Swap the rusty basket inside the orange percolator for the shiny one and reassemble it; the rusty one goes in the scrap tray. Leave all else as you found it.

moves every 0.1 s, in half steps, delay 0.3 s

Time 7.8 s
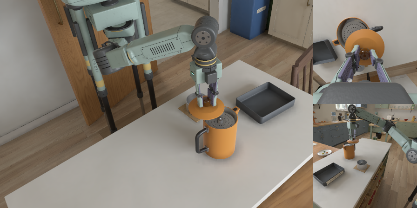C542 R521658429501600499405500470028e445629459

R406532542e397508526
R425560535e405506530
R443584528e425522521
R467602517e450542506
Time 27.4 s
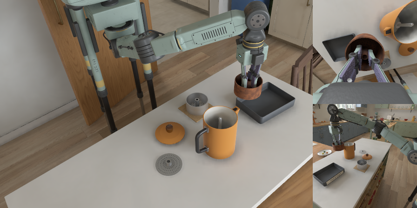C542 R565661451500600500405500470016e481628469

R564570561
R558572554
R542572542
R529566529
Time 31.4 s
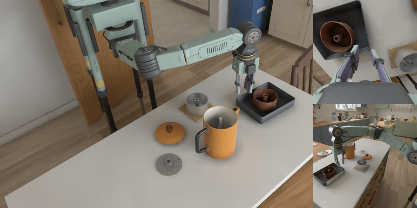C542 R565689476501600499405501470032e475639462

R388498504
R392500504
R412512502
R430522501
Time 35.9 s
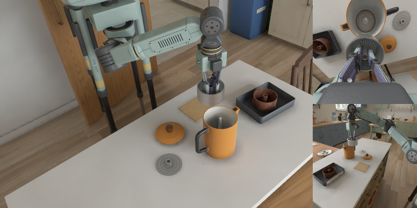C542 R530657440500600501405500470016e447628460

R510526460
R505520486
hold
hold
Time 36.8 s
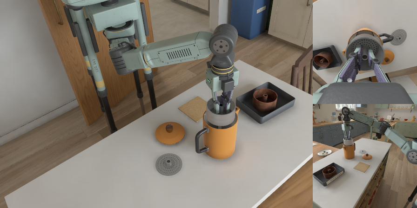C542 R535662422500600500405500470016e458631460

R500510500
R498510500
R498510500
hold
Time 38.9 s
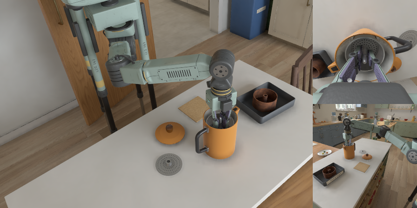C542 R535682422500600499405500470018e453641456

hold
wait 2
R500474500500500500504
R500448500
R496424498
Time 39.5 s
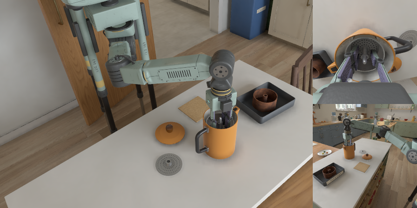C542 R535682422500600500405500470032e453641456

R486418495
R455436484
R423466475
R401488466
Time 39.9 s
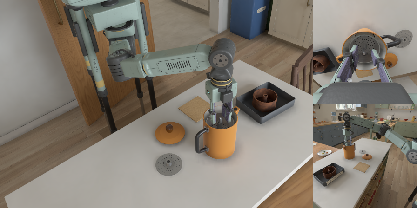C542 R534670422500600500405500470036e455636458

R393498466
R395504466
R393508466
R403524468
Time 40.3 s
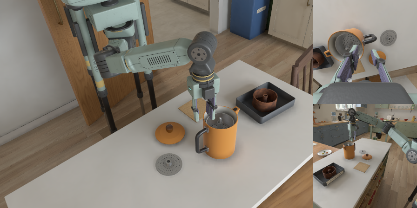C542 R518663417501600499405500470036e445632458

R411546470
R429574475e436524505
R451594484e446520508
R474604493
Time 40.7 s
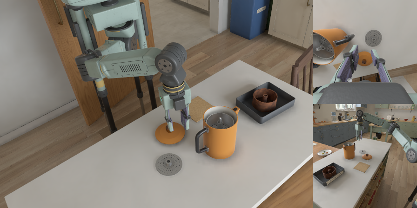C542 R497667410500600499405500470036e428634459

R490606498
R500596498
R500582500
R500550500
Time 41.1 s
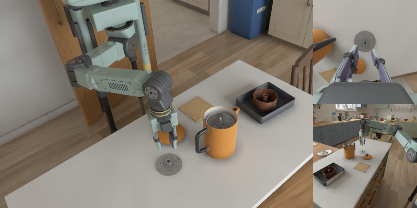C542 R487687407500600500405500470036e416640460

R500524500
R500508500
hold
hold
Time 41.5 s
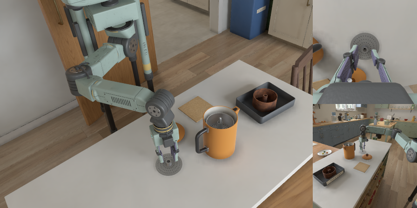C542 R488701407500600500405500470036e414648458

hold
R500516500
R500532500
R500532500
R500518500
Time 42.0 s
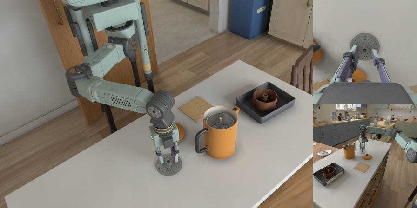C542 R487702407500600500405500470036e414649458

hold
R500502500
hold
hold
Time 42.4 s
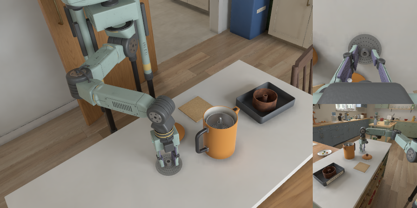C542 R487707407500600500405500470036e413651458

R500500500500500500464
hold
hold
hold
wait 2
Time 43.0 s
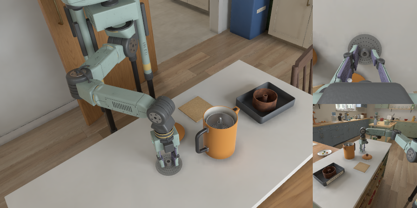C542 R487708407500600500405500470032e413652458

hold
hold
hold
hold
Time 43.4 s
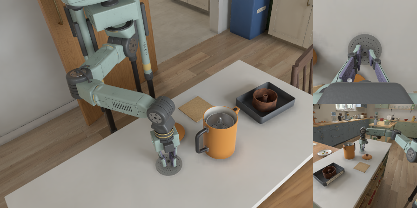C542 R487708407500600500405500470020e413652458

R500478500
R500452500
R500420500
R500398500
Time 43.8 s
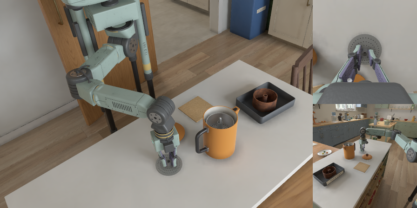C542 R487708407500600500405500470019e413652458

R502384502
R508386504
R524392507
R543398514
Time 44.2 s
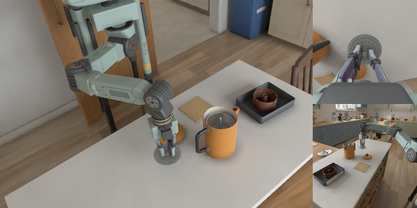C542 R487689407500600499405500470019e414644459

R569424523
R591452530
R605478532
R611492534
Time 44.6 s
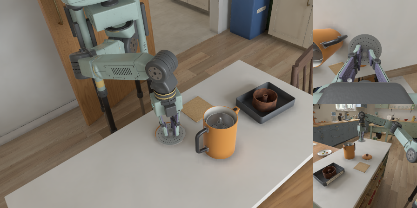C542 R494667409500600500405500470019e422633460

R613498537
R611500536
R595510532
R573522525
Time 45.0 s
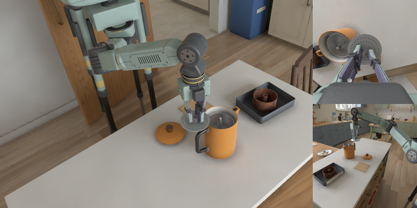C542 R516662416500600500405500470019e440629459

R541524514
R514518503
R500508498
hold
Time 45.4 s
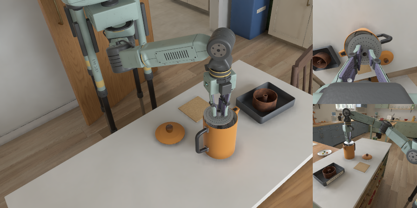C542 R534665422500600500405500470019e456630460

hold
R500502502
R500506500
R500510500
R500512500
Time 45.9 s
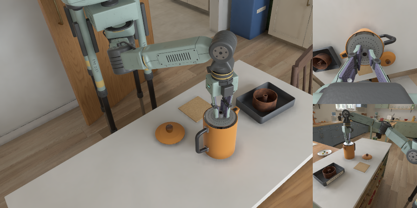C542 R535667422500600500405500470019e457631460

R500512500
R500510500
R500510500
R500512500
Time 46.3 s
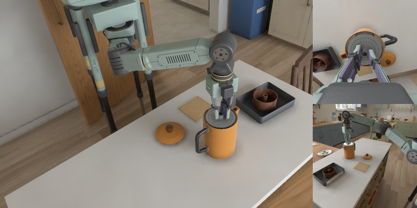C542 R535668422500600499405500470019e456631459

R500512500
R500510500
R500510500
R500512500
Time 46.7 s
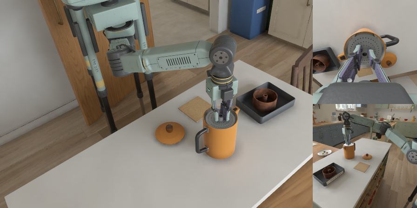C542 R535671422500600500405500470019e456633459

R500510500
R500506500
hold
hold
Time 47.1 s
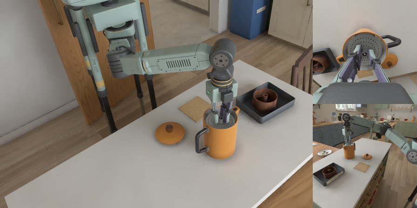C542 R535673422500600499405500470019e455634458

R500502500500500500517
hold
hold
hold
hold
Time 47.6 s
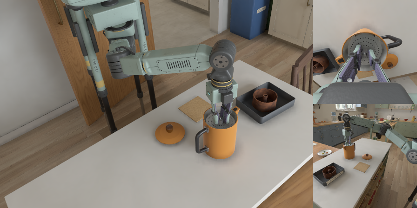C542 R535674422500600499405500470019e455634458

hold
hold
hold
R500476500500500500510
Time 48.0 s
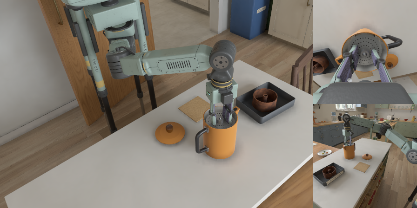C542 R535674422500600499405500470037e455634458

R494454502
R473448513
R447456526
R423474535
R408490542
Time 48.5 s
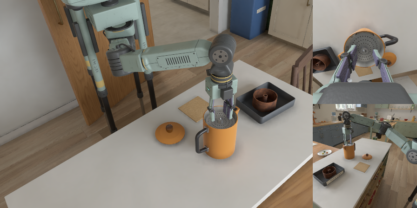C542 R534668423500600499405500470047e455632459

R404502546
R402504546
R402510546
R404522544
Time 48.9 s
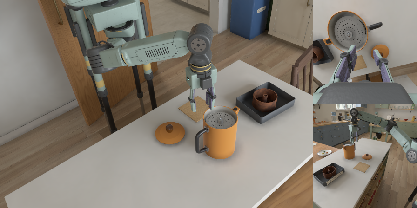C542 R518664430500600498405500470047e439628460

R420546539e411520520
R437572529
R457594520
R478600511
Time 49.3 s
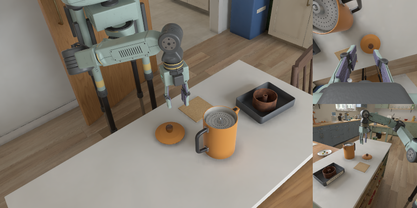C542 R498667440501600498405500470047e416630463

R492592506
R496572502
R498546500
R500522500
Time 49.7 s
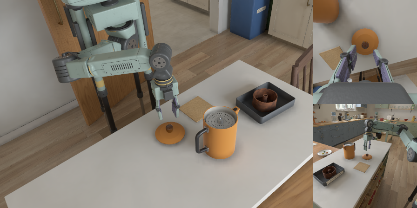C542 R490686443500600499405500470047e404638465

R500508500
hold
hold
hold
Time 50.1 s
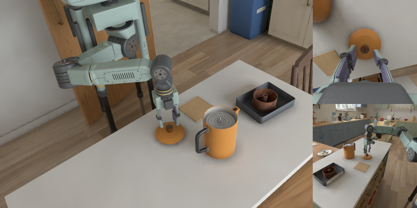C542 R490695444500600499405500470047e402643464

R502524500
R502548500
R500546500
R500528502
R500510500
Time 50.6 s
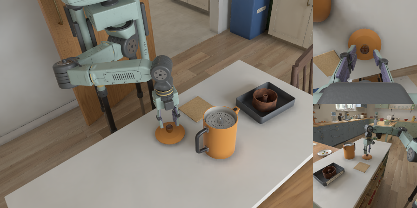C542 R490697443500600499405500470047e402644464

hold
hold
hold
R500500500500500500460
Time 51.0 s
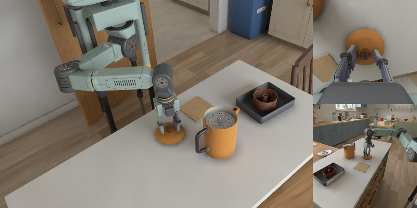C542 R490703444500600499405500470047e402648464

R500500500500500500460
R500500500500500500460
R500500500500500500460
R500500500500500500464
hold
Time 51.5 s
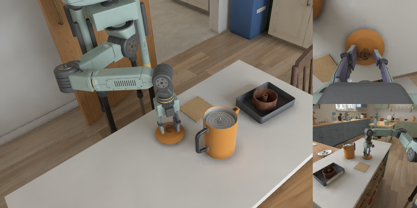C542 R490703443500600499405500470043e402648464

hold
hold
hold
hold
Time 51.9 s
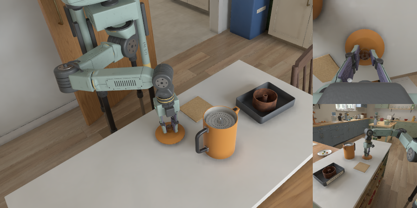C542 R490703443500600499405500470029e402648464

R500478500
R500452500
R500418500
R500396500
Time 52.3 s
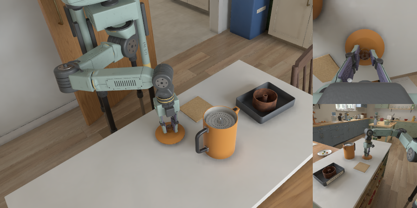C542 R490703444500600499405500470028e402648464

R502384500
R508384498
R522388489
R541398480
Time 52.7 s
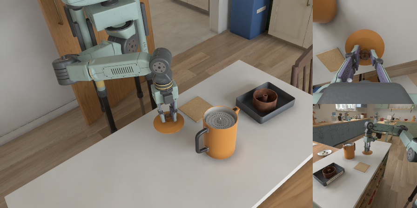C542 R490685443500600499405500470028e403640465

R567424469
R588452459
R600478454
R606490450
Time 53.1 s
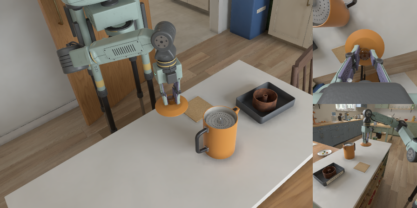C542 R496662441500600500405500470028e411629465

R608498450
R606502450
R592514456
R571526465
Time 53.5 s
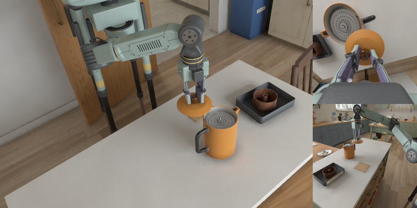C542 R517657431500600501405500470028e434625461

R541526480
R514520491
hold
hold
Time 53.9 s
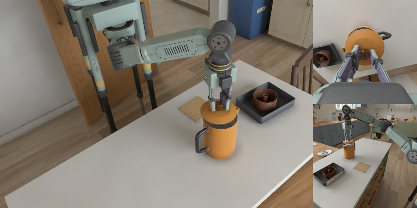C542 R535660423500600500405500470028e457627461

hold
R498502500
R498506500
R498508500
R500510500
